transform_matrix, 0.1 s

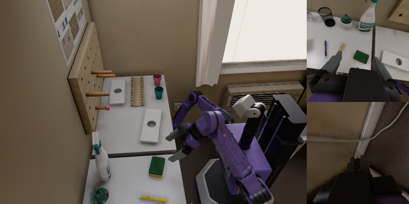R 365 -630 148, 7 -58 -81, -45 71 -54, 18. L 491 185 953, 71 0 -71, 0 -100 0, 94. Base. Camera 586 750 1723, -4 -74 -67, -100 6 -2
right matrix: -0.889 -0.454 0.068 0.365 -0.406 0.708 -0.578 -0.630 0.214 -0.541 -0.813 0.148; gripper: 0.018
left matrix: 0.706 -0.002 0.708 0.491 -0.003 -1.000 -0.001 0.185 0.708 -0.001 -0.706 0.953; gripper: 0.094
base: 0.000 0.000 0.000

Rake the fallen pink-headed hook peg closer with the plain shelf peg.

right matrix: -0.807 -0.567 0.165 0.383 -0.550 0.621 -0.558 -0.643 0.214 -0.541 -0.813 0.147; gripper: 0.000
left matrix: 0.706 -0.002 0.709 0.491 -0.002 -1.000 -0.001 0.185 0.709 -0.001 -0.706 0.953
